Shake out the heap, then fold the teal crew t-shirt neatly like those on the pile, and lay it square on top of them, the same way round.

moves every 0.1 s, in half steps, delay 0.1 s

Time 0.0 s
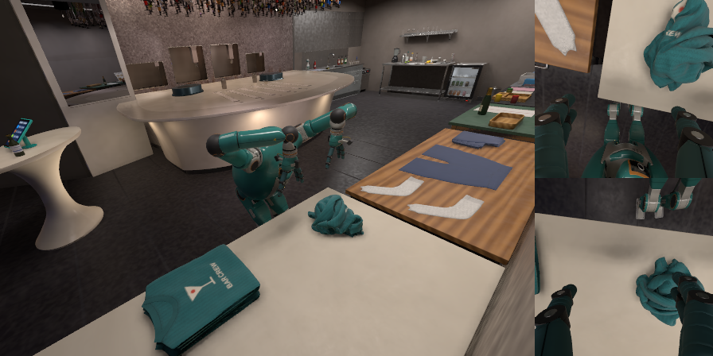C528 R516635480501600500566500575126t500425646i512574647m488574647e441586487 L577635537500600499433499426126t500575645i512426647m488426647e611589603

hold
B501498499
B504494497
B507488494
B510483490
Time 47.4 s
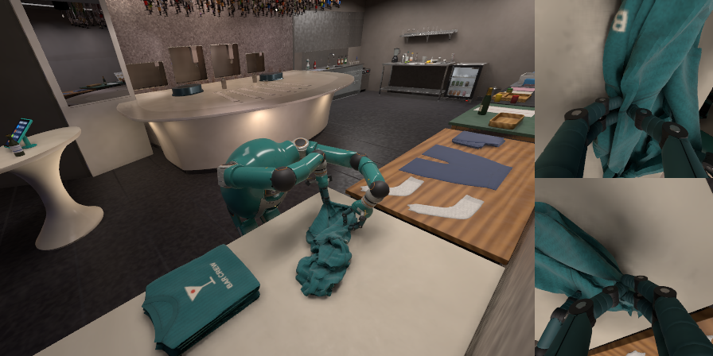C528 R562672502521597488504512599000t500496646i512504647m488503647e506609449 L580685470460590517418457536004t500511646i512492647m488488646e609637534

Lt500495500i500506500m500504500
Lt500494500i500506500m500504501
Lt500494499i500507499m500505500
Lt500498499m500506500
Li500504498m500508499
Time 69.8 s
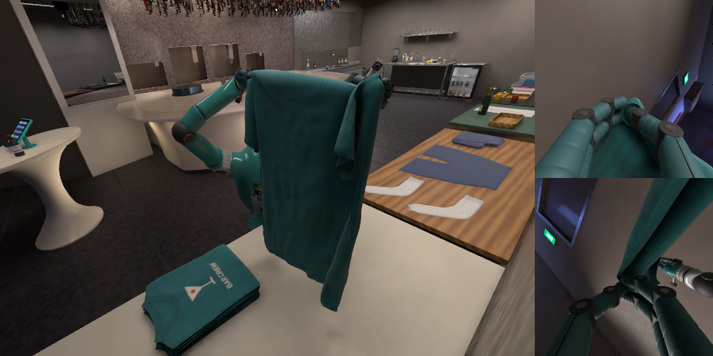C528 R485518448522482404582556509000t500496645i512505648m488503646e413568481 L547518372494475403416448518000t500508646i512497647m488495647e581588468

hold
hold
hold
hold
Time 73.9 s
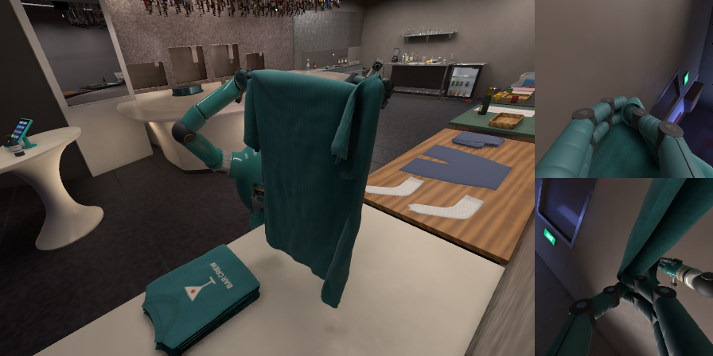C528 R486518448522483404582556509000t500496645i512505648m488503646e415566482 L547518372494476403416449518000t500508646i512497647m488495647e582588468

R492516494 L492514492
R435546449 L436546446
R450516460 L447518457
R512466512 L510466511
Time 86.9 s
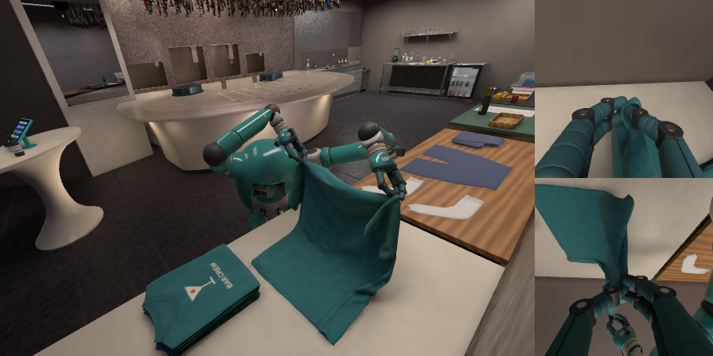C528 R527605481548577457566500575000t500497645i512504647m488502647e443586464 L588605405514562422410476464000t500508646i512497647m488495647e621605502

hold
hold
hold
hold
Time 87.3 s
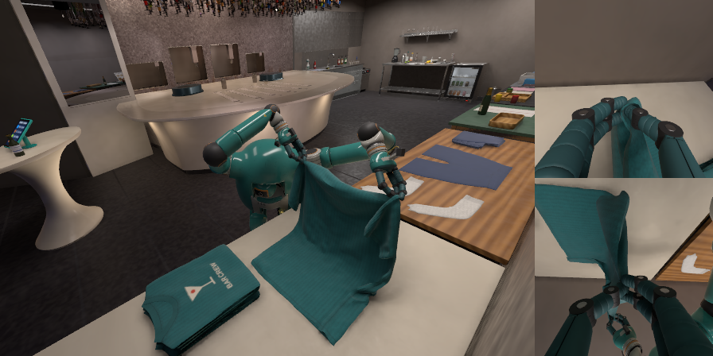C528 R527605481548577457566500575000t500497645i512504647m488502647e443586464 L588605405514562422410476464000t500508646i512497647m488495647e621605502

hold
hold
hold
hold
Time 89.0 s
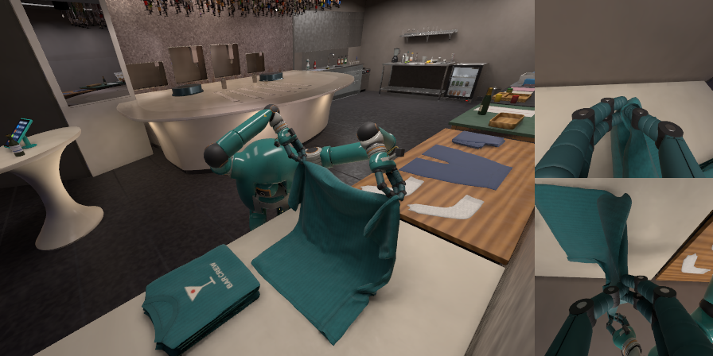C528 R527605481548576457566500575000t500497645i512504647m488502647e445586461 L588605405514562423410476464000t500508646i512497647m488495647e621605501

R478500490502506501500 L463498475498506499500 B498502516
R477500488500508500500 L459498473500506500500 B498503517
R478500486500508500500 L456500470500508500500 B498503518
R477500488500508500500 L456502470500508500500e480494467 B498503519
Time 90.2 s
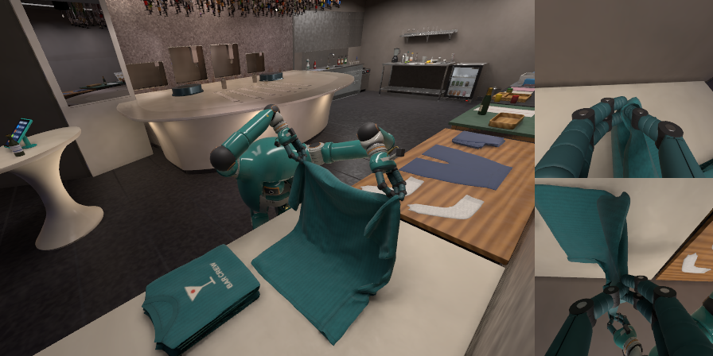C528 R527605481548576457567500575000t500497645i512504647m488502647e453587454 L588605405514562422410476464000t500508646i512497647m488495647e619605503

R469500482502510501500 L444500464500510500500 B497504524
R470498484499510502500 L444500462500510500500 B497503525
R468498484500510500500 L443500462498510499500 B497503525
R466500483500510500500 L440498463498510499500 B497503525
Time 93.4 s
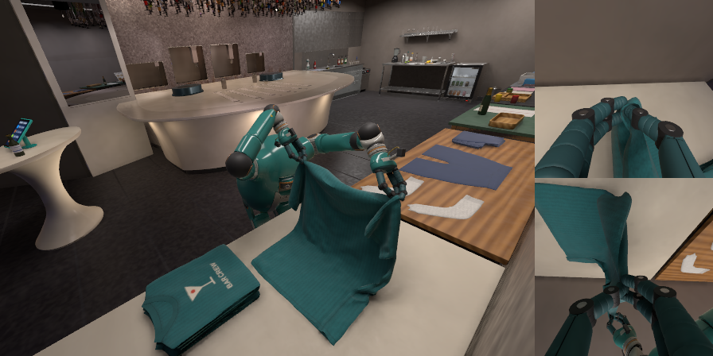C528 R528605481549576458566500575000t500497645i512504647m488502647e467589445 L589605405515562423410476463000t500508646i512497647m488495647e599601515

hold
hold
hold
hold
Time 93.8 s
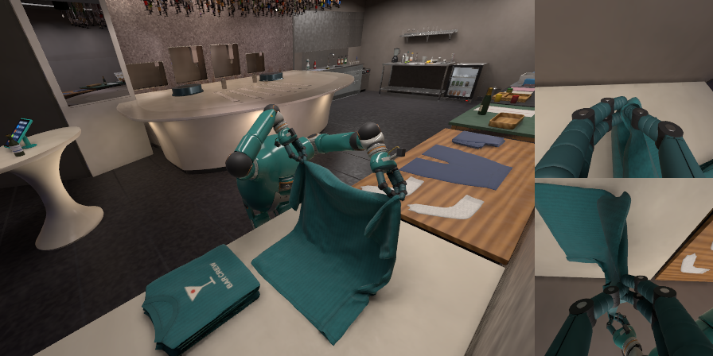C528 R528605481549576458566500575000t500497645i512504647m488502647e467589445 L589605405515562423410476463000t500508646i512497647m488495647e599601515

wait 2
R508510506502500501500e497494503 L508510508503500499500
R518520514505500502500e495486507 L518520514503498497500
R527528523508500501500e498482510 L528530521505498498500
R534534528510498502500e501478513 L534536526507498499500
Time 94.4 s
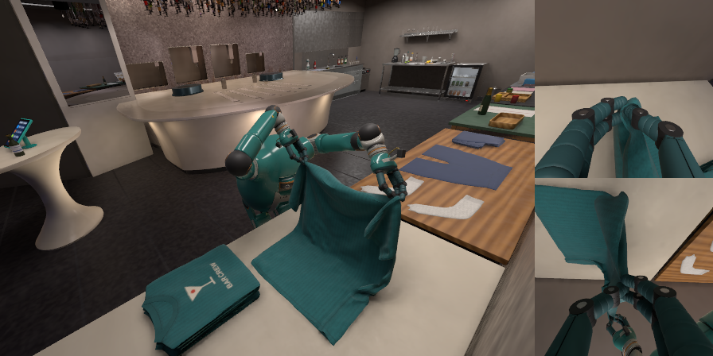C528 R530608483548578460566499575000t500497645i512504647m488502647e467586446 L591608407516563424410477462000t500508646i512497647m488495647e603603517

R535538529512498503500e510482511 L535538529510496498500
R534538528512498503500e526494505 L535538529508496497500
R534540526512498503500 L534540528508498497500
R536542527512500503500 L535542529510498498500
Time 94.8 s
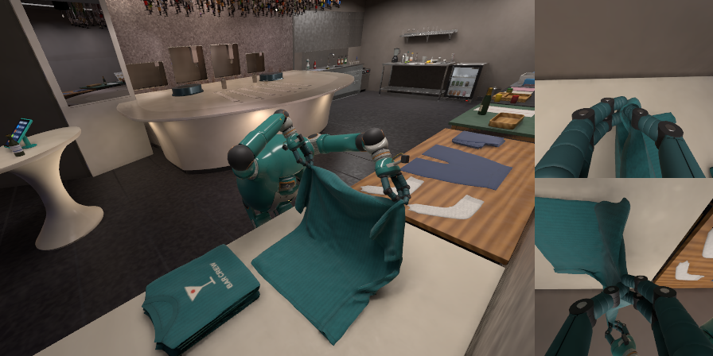C528 R538616490546582466565494576000t500497645i512504647m488502647e473585448 L599616413519567428411481459000t500508646i512497647m488495647e611607521

R536540527513500501500 L535540529508496497500
R535540529511498500500 L534540528508496497500
R534540528510498502500 L534540528508496497500
R534540528512500503500 L534540528510498498500
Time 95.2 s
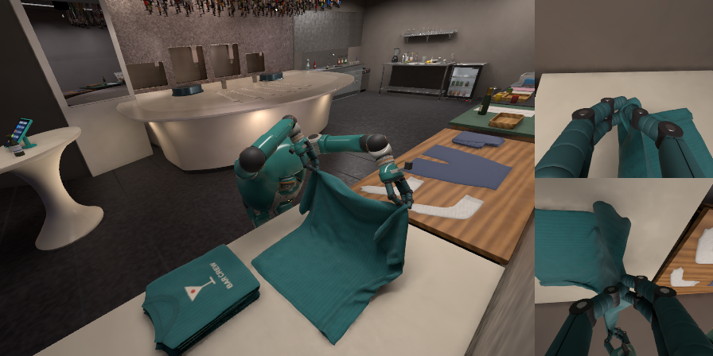C528 R546625496545585473565489575000t500497645i512504647m488502647e483588448 L606625420522570433411486456000t500508646i512497647m488495647e617611526

R534540526512500503500 L534540526510498498500
R534540526512498503500 L534542526508496497500
R534542526512498503500 L534542528508496497500
R534542528510498502500 L534542528508496497500
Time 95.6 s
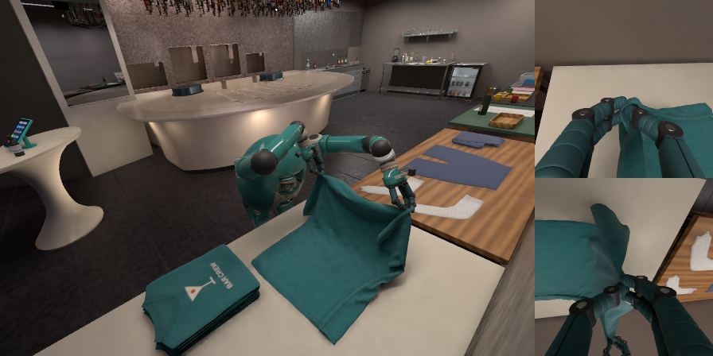C528 R553634502543588481565484575000t500497645i512504647m488502647e493593448 L614635426526574438412491453000t500508646i512497647m488495647e622614530

R534542528510500502500 L534540528508498497500
R534542526512500503500 L534542528510498498500
R534542526511500505500 L534542526510496498500
R533540525509500504500e542534510 L533544525509496500500
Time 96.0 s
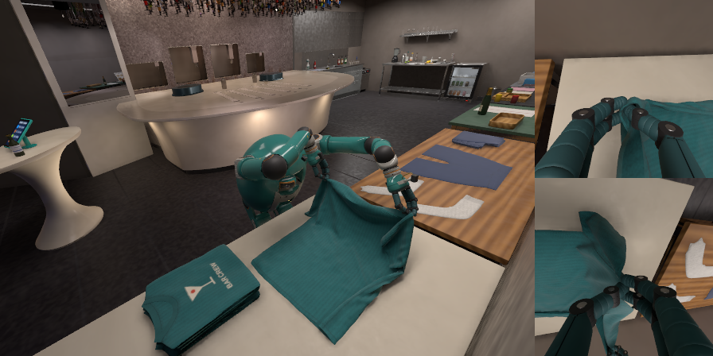C528 R561644508541591488565480573000t500497645i512504647m488502647e502599450 L622644432528577443413496451000t500508646i512497647m488495647e626618535

R532542527507500503500 L534542526507496499500
R534544528507502505500 L533542525507496499500
R534544526508502506500 L532542527509496500500
R533544525509500504500 L532544527508496501500
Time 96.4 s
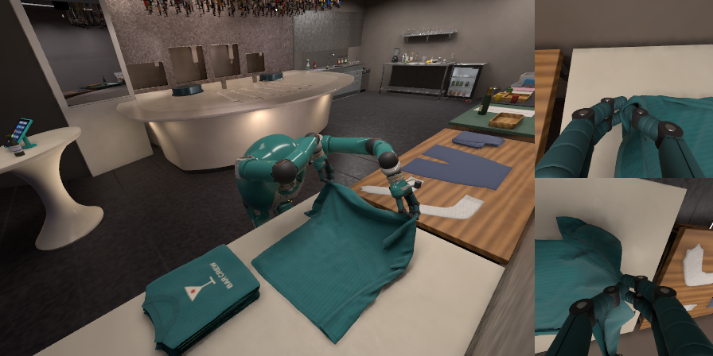C528 R568653514537593493566479572000t500497645i512504647m488502647e511606453 L629653437531580449415499448000t500508646i512497647m488495647e630621539

R531544524509500504500 L533544525508496501500
R533542525508502506500 L533544525509496500500
R533544525508502506500 L533544525507496499500
R531542524507502505500 L531544524507496499500
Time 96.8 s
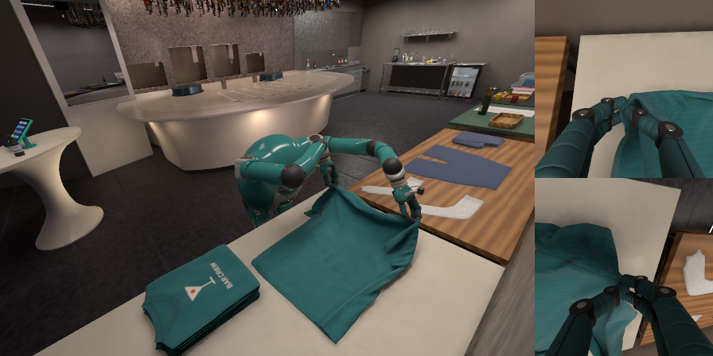C528 R576663519533594498568477570000t500497645i512504647m488502647e518613457 L636663443532583455416502445000t500508646i512497647m488495647e632625543

R524534519505500502500 L524534519506498501500
R518522514505500502500 L516522514504498500500
R508512506 L508510506
hold
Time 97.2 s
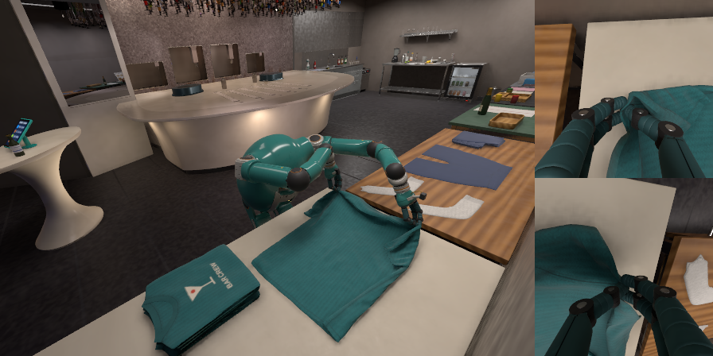C528 R580670523531595502569477568000t500497645i512504647m488502647e522617459 L641670447533585459417505444000t500508646i512497647m488495647e633626545

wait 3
L500500500
hold
hold
R506508507 L507508505
R512518512501500503500 L513518510501500503500
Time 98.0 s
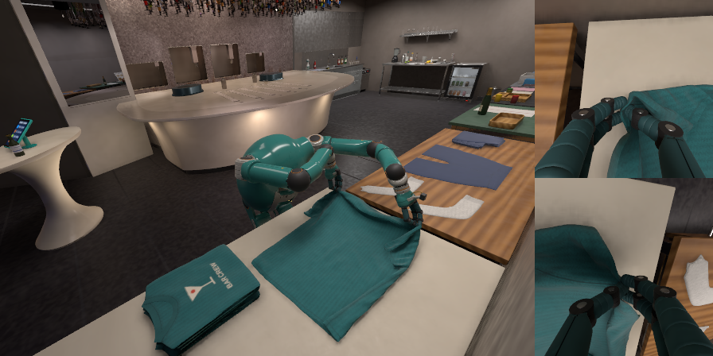C528 R580670523531595502569476568000t500497645i512504647m488502647e522617460 L641670447533585459417505444000t500508646i512497647m488495647e633627545

R520528515500500504500 L520528515503500503500
R523536517499500506500 L523536517m500521489
R521542518499500506500 L520542515502500501500
R518542514499500506500 L517544516504500502500
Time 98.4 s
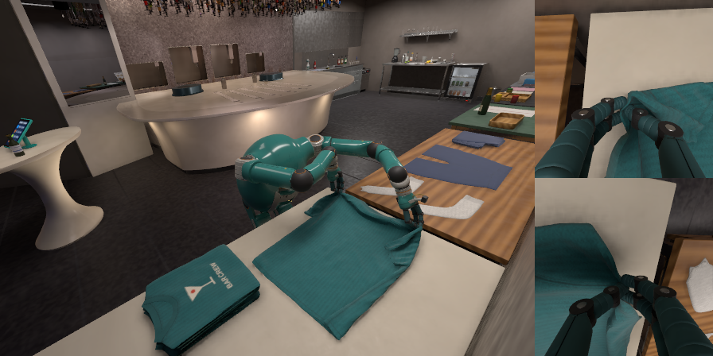C528 R585677526527596502570479569000t500497645i512504647m488502647e527622464 L645677450532586460417504444000t500508646i512497647m488495647e635630548

R513544510499500506500 L514544513
R511544509501500507500e514518517 L511546509
R507538505501500507500 L507538505
R504524502500500504500 L503526503
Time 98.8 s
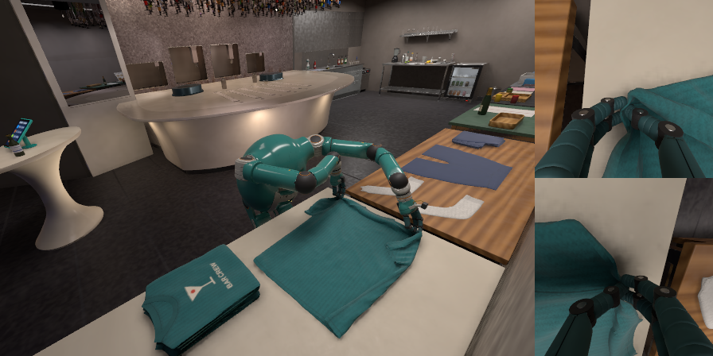C528 R587686529522598502571483569000t500497645i512504647m488502647e530626468 L648686452531587461417505444000t500508646i512497647m488495647e636634550

R502512501 L500512500
L500504500
hold
hold
R500500500
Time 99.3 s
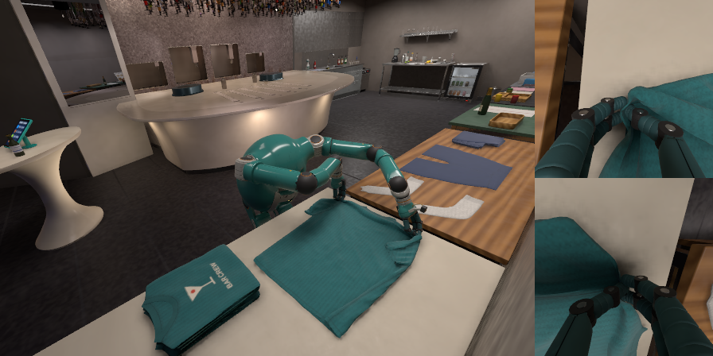C528 R588689529521598501571484569000t500497645i512504647m488502647e530627468 L648689453531587461417504444000t500508646i512496647m488495647e636635550

hold
Rt500520487i500483490m500485490 Lt500478487i500517490m500516491
Rt500501496i500499497m500501497 Lt500495495i500501496m500500497
Rt500483500i500515499m500517499 Lt500512499i500485499m500486500
Rt500479501i500518500m500520500 Lt500516500i500481500m500483500
Rt500478502i500519501m500519501 Lt500518501i500480501m500482501
Rt500490501i500510501m500510501 Lt500509501i500490501m500491501
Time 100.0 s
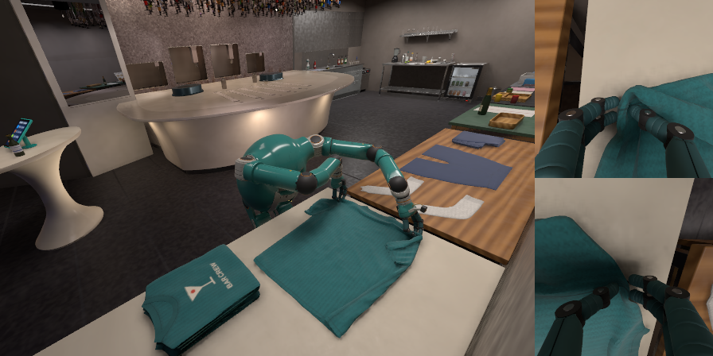C528 R588689529521598502571484569025t500478645i512520646m488520646e530627468 L648689453531587461417505444025t500522645i512480647m488479646e636635550

Rt500497500i500503500m500503500 Lt500503500i500497500m500497500
Rt500501500
Ri500499500m500499500 Lt500497499i500503499m500503499
Rt500501500 Lt500493499i500506499m500505499
Lt500490497i500508498m500508498
Lt500502501i500499501m500499501
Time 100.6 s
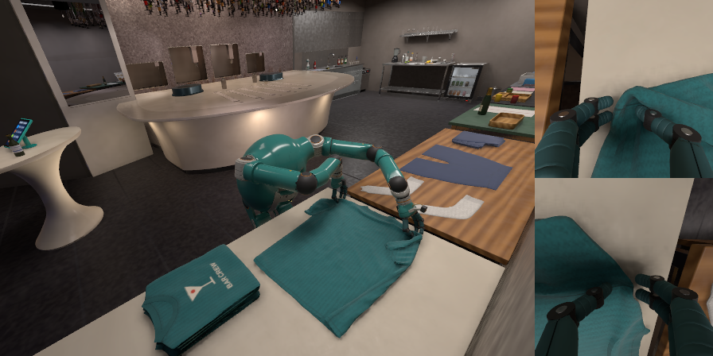C528 R588689529521598502571484569031t500475646i512523647m488523647e530627468 L648689453531587461417505444025t500521644i512480646m488479646e636635550

Li500496501
Lt500506502
R500496500 L499496502
R499488502 L498490504
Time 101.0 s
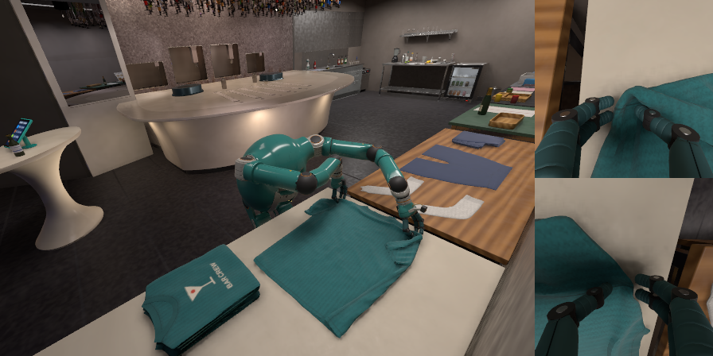C528 R588689529521598502571484569030t500476646i512523647m488523647e530626468 L648689453531587461417505444029t500524645i512478647m488478647e636634550

R498478504 L497480507
R498468504 L493472510
R498462504 L492466514
R498462504 L494464515
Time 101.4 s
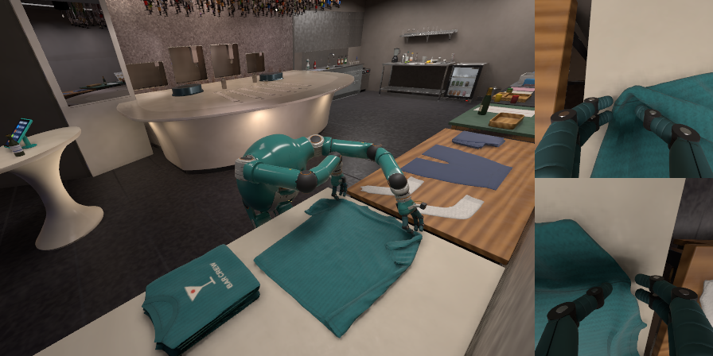C528 R587683529521598502571484569030t500476646i512523647m488523647e530623469 L647684455531587461417505444029t500524645i512477647m488478647e637632552

R498466504 L493468512
R498474504 L494476508
R499484502 L498486505
L499494502
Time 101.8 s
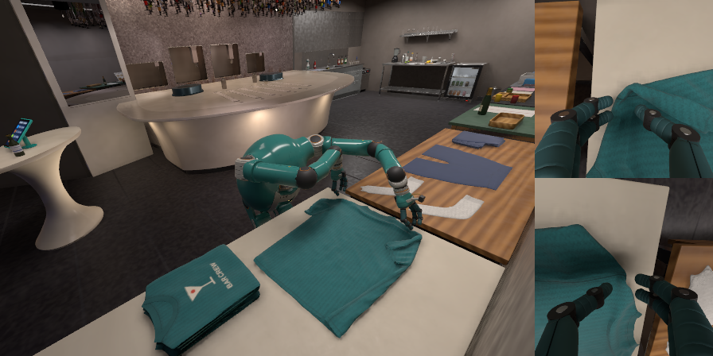C528 R587677530521598502571484569030t500476646i512523647m488523647e530620469 L646678457531587461417505444029t500524645i512477647m488478647e637629554

hold
hold
hold
R495484487498502499500 L497490501
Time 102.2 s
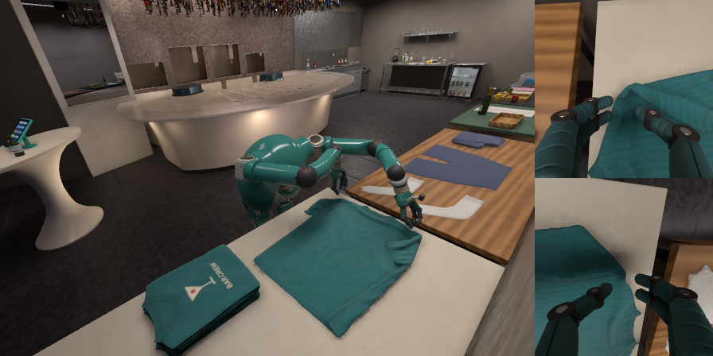C528 R587676530521598502571484569030t500476646i512523647m488523647e530620469 L646677457531587461417505444029t500524645i512477647m488478647e637629554

R486466472496502498500 L495478502501500503500
R479450458496502498500 L491466500505500504500
R475440447496504498500 L489460500505500504500
R474438440494506499500 L488458501505500504500
